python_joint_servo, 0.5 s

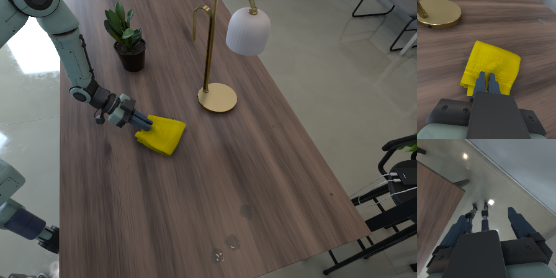R joints -12 17 -3 102 -22 62 19, 393 -173 257, 0 0 -100, 0 -100 0, 94. L joints 67 35 -7 127 -51 -55 -1, 237 528 32, 74 28 -61, 35 -94 1, 10. Torso joints 340. Camera 613 126 734, -19 54 -82, 89 46 9
right.servo_j([-0.214, 0.298, -0.058, 1.780, -0.386, 1.082, 0.333])
right.gripper.move(0.094)
left.servo_j([1.170, 0.611, -0.114, 2.223, -0.891, -0.958, -0.016])
left.gripper.move(0.010)
torso.move(0.340)

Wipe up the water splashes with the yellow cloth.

left.servo_j([1.115, 0.625, -0.095, 2.117, -0.809, -0.861, 0.046])
left.gripper.move(0.006)
